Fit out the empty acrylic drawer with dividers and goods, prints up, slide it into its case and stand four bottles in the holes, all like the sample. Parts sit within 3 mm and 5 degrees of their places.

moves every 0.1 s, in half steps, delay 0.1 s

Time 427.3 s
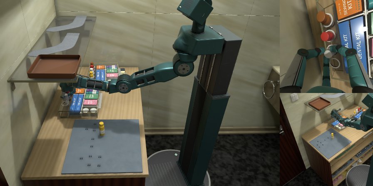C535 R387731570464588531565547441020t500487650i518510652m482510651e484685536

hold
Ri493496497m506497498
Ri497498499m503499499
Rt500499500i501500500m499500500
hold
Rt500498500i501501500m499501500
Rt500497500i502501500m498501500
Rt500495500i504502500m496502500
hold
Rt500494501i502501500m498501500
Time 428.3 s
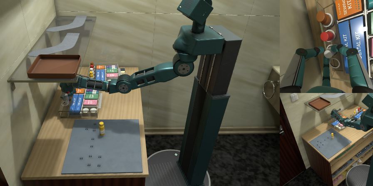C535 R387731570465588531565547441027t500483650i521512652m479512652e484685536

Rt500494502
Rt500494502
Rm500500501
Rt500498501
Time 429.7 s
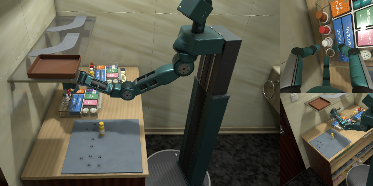C535 R395720562464588531565547440040t500472652i524514652m475514653e490696532

R593494407498510497500
R592498406495510496500
R592500406495510496500
R591502408497510495500
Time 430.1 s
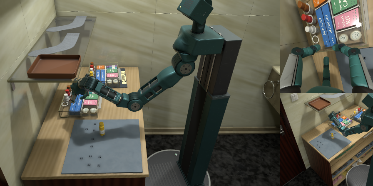C535 R414718543468589531562545436040t500472652i524514652m475514653e500707522

R591502408497512495500
R590502407497512495500
R590504407497510495500
R588508408497510495500
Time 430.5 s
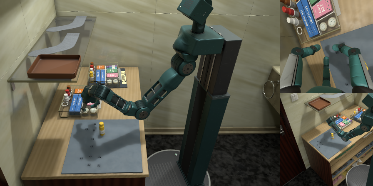C535 R433718524472591531559542431040t500472652i524514652m475514653e509713511

R577514421497508495500
R560518439498506497500
R536520462
R519518480499502498500
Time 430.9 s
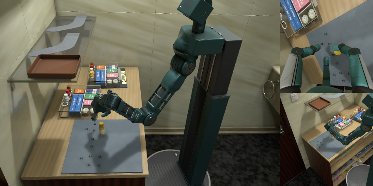C535 R450721508476592531556539427040t500472652i524514652m475514653e517716504

hold
R501504497
R499500498
hold
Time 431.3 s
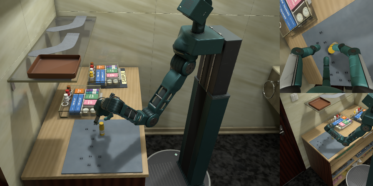C535 R452723505477592531556539427040t500472652i524514652m475514653e519717503

R500500500
R498512501500502500500
R498526501
R498530501
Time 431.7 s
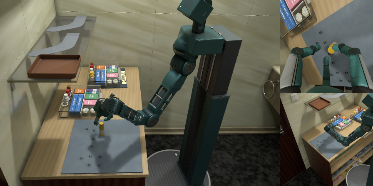C535 R452725505477592531555539426040t500472652i524514652m475514653e519717503

R500528500
R500524500
R500518500
hold
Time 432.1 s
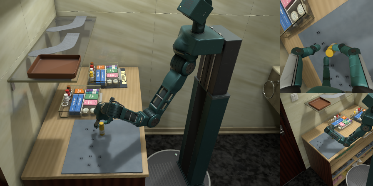C535 R452731505477592531555539426040t500472652i524514652m475514653e522719504

hold
hold
Rt500505500i496498500m505497500
hold
Rt500505500i496498500m505497500
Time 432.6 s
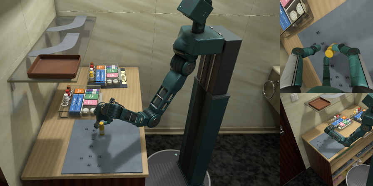C535 R452731505477592531555539426035t500475652i523513652m477513653e522719505

Rt500505500i496498500m505497500
Ri496498500
Rt500502499i497499499m503498498
Rt500503498i494496497m507496496
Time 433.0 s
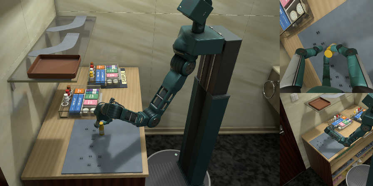C535 R452731505477592531555539426026t500480652i520511653m482511653e522719505

Rt500505497i491495495m510494495
hold
hold
R500490500t500501500
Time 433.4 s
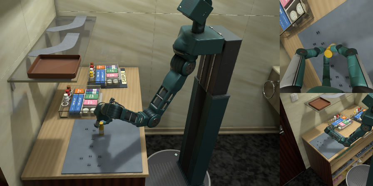C535 R452731505477592531555539426021t500485649i519511652m483510652e522719505

R500476500
R496454505m508495496
R486436512
R463428532500498500500
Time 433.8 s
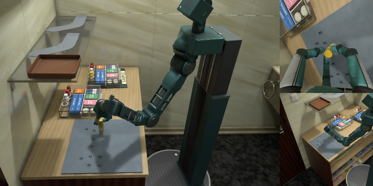C535 R451725506477592531555539426021t500485650i519511652m483510652e520718504

R437430551500496500500
R418446566500490500500
R409464576500484500500
R407482579500480500500
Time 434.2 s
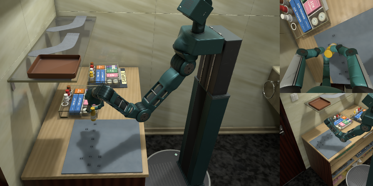C535 R437712516476592530559538429021t500485650i519511652m483510652e508710505

R406492577500476500500
R406498577501474502500
R404500578499474503500
R404502578499476503500
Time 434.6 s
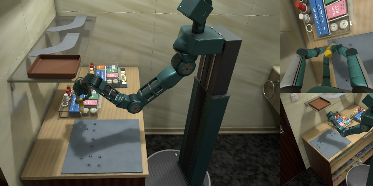C535 R417710533472592526570538440021t500485650i519511652m483510652e498704516

R404504578499476503500
R406506577501476502500
R407510576501478502500
R422516562500484504500
